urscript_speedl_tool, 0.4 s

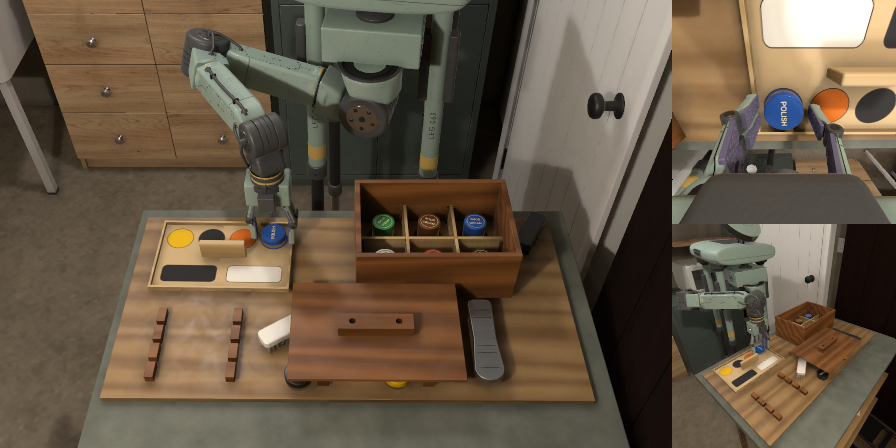R -135 1054 990, 0 100 0, -100 0 3, 62. Base. Camera 1097, -1 72 69, 100 1 0

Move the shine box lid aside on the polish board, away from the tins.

speedl(in_tool([0.002, -0.003, -0.045, 0.00, 0.00, 0.00]), a=5)
rq_move(123)
set_base([0.000, 0.000, 0.000])
